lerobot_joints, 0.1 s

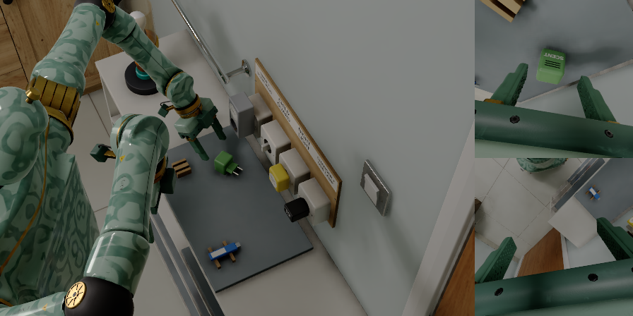R joints 131 5 -90 102 -85 104 -117, 281 48 1315, 0 0 -100, 0 100 0, 110. L joints -21 86 -33 91 -42 14 99, 295 520 863, 44 -22 -87, 45 90 0, 68. Torso joints 451. Base. Camera 548 -656 2507, -9 57 -82, 99 13 -2
{"right_j1.pos": 130.9, "right_j2.pos": 5.4, "right_j3.pos": -89.9, "right_j4.pos": 101.9, "right_j5.pos": -84.6, "right_j6.pos": 104.0, "right_j7.pos": -117.4, "right_grip.pos": 100, "left_j1.pos": -20.6, "left_j2.pos": 85.6, "left_j3.pos": -33.0, "left_j4.pos": 90.7, "left_j5.pos": -42.2, "left_j6.pos": 13.7, "left_j7.pos": 99.2, "left_grip.pos": 62, "t1.pos": 451.1, "forward.pos": 0.0, "left.pos": 0.0, "turn_left.pos": 0.0}

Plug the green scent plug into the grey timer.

{"right_j1.pos": 130.9, "right_j2.pos": 5.4, "right_j3.pos": -89.9, "right_j4.pos": 101.9, "right_j5.pos": -84.6, "right_j6.pos": 104.0, "right_j7.pos": -117.5, "right_grip.pos": 100, "left_j1.pos": -11.2, "left_j2.pos": 81.6, "left_j3.pos": -39.6, "left_j4.pos": 88.0, "left_j5.pos": -54.8, "left_j6.pos": 15.7, "left_j7.pos": 108.0, "left_grip.pos": 62, "t1.pos": 451.0, "forward.pos": 0.0, "left.pos": 0.0, "turn_left.pos": 0.0}
